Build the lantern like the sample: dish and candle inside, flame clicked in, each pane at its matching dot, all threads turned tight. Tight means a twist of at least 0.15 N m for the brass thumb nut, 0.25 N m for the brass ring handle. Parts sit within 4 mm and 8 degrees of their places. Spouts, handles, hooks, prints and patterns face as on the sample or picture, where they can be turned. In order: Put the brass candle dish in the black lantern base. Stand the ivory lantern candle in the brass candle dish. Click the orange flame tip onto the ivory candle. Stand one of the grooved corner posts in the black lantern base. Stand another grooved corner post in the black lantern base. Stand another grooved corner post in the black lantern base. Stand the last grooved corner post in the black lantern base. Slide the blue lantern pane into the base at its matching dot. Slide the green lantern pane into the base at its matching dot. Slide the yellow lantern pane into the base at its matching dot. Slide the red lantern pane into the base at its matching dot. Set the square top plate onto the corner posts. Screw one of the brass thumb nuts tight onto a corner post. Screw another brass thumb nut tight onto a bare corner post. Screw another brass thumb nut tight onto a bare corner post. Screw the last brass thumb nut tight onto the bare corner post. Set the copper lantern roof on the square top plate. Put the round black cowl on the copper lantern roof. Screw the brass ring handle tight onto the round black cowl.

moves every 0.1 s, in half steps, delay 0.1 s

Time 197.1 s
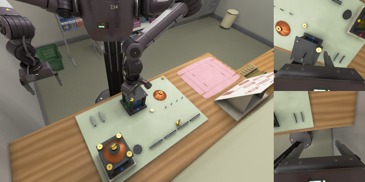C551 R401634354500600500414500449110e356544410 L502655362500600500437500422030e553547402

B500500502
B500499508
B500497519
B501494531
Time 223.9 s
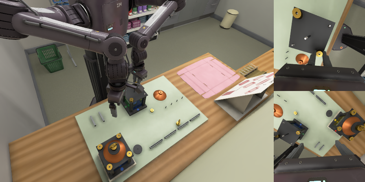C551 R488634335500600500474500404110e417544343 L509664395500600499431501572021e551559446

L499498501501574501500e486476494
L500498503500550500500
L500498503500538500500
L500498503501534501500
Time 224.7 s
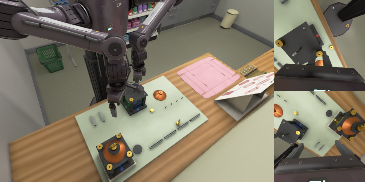C551 R488634335500600500473500404110e417544343 L509664395500600500507500600021e547552445

L499498501500604500500
L499498501500608500500e466466492
L500498503500608500500e479482493
L500498503500602500500e497500497
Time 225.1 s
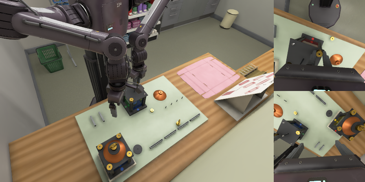C551 R488634335500600500474500404110e417544343 L509664395500600500574500567021e540545443

L500498503500576500500e503510497
L500498503500548500500
L500498503500536500500
L500498503500536500500e499502499
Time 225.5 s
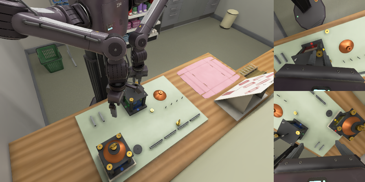C551 R488634335500600500473500404110e417544343 L509664395500600500599500514021e540545443

L500498503500536500500e506510500
L500498503500540500500
L500498503500564500500e496498496
L500498503500588500500e496498496
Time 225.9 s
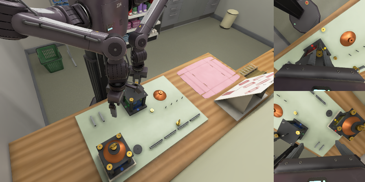C551 R488634335500600500474500404110e417544343 L509664395500600500599500485021e540545443

L500498503500574500500e500504497
L500498503500548500500e503506500
L500498503500538500500
L500498503500536500500
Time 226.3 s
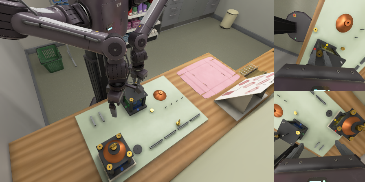C551 R488634335500600500473500404110e417544343 L509664395500600500578500437021e540545443

L500498503500536500500
L500498503500540500500e504506499
L500498503500566500500e508510500
L500498503500586500500e503506500
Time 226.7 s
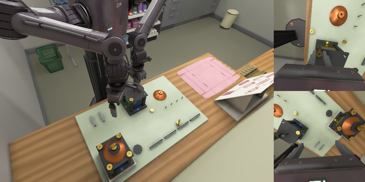C551 R488634335500600500474500404110e417544343 L509664395500600500556500417021e539544443

L500498503500566500500
L500498503500536500500
L500498503500500500500
hold
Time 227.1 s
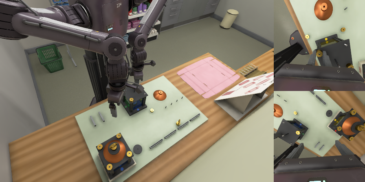C551 R488634335500600500474500404110e417544343 L509664395501600500513500401021e539544443

hold
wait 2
L500498503500502500500
L500498503500518500500
L500498503500534500500e506508500
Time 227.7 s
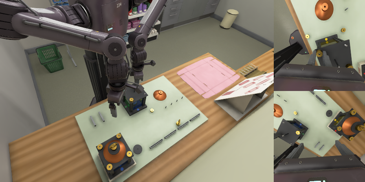C551 R488634335500600500474500404110e417544343 L509664395501600500516500401021e540545443

L499498504500526500500
hold
hold
hold
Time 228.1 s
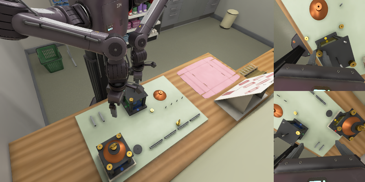C551 R488634335500600500474500404110e417544343 L509664395501600500501500400021e540545443

L497498503
L497498503500506500500
L497498503500522500500
L497498503500536500500
L497498503500526500500
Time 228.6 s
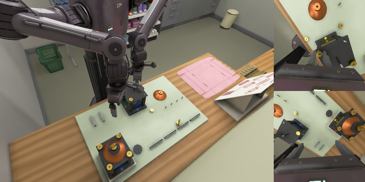C551 R488634335500600500474500404110e417544343 L509664395501600500494500400021e540545443

hold
hold
L499498504500502500510
L499498504500502500508
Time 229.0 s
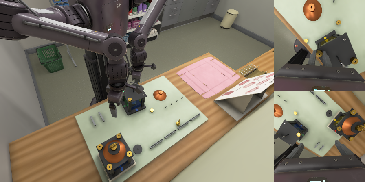C551 R488634335500600500473500404110e417544343 L509664395501600500483500401021e539544443

hold
hold
hold
hold
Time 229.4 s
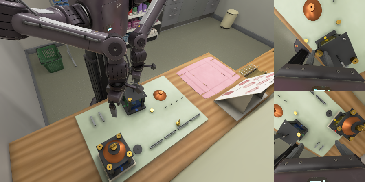C551 R488634335500600500474500404110e417544343 L509664395501600500483500401029e539544443

hold
hold
R506504520500486500460 L503480506
R512508540500468500460 L507462513500498500500
R517514565500448500460 L526456537499490501500
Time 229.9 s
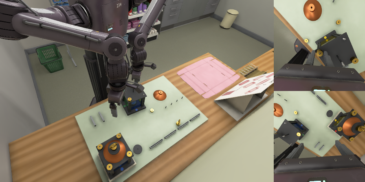C551 R489635336500600500478500402110e417544343 L509663395501600500483501402029e539543444

R525522586500430500500e538502496 L544460563499484501500
R530526597500420500460e554502497 L560480582500478500500
R533526600500416500460e562498500 L570502589500474500500
R532526599500416500472e566508498 L570514591500474500500
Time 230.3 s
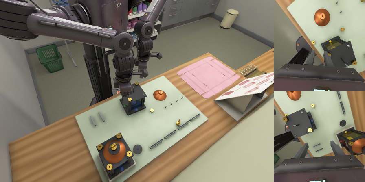C551 R494639353500600500528500404070e425544343 L518655407500600500494500400029e547536457

R529528599500416500500 L568514590500474500500e566528590
R529528599500416500500 L568512590500474500500e580558613
R530528600501416499500 L570514594500474500500e574578627
R532534602501416499500 L570514594501474499500e557584635
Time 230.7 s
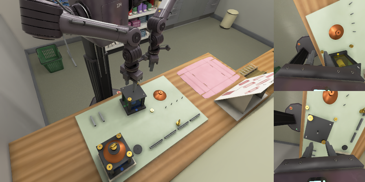C551 R501646375499600500581500441042e442543345 L534658426500600499515499401029e562542479

R530542600500416500500 L568514593501474499500e533584637
R529550596500418500500 L568514593501474499500e509564633
R526560590501422499500 L568512590500474500500e490552630
R523570582501430499500 L566510584500476500500e477544615
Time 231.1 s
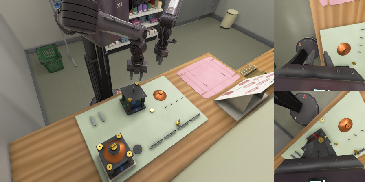C551 R508655397499600499600501503042e465544354 L550662447500600500534500406029e570559510

R520578571501438499500 L560512579501478499500
R514578551501454499500 L543508559501482499500
R507570530501472499500 L526504537501488499500
R501550513500486497500 L510500515
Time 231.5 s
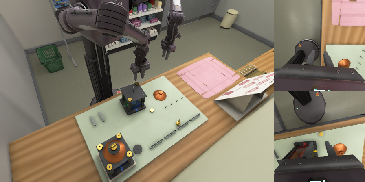C551 R514672413499600500588501548042e483554365 L564664464500600499549499413029e564567532

R499530501
R496512499
hold
hold
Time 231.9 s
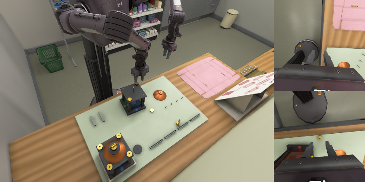C551 R514681415500600500584500554042e486560368 L565664466500600500551500414029e563568534

hold
hold
hold
R496500496 L497498497
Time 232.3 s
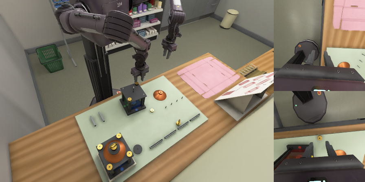C551 R514680415500600500585500553042e486560368 L565664466500600500551500414029e563568534

R494500494 L496496496
R496498496 L496496496
L496498499
hold
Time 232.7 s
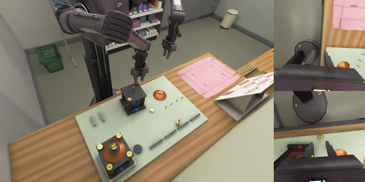C551 R514680414500600500585500553042e486560367 L565664466500600500551500414029e563568534

hold
R500514503
R504530504501500501500
R503544503
R500550500e506558494
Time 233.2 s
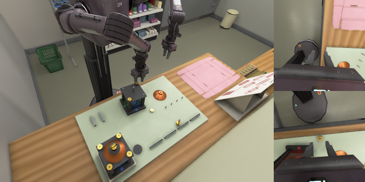C551 R515684414500600500585500553042e487562368 L565664466500600500551500414029e563568534

R497552500e500570489
R496548499e497564489 Le501498496
R496534499e496546493
R497518500e497530497
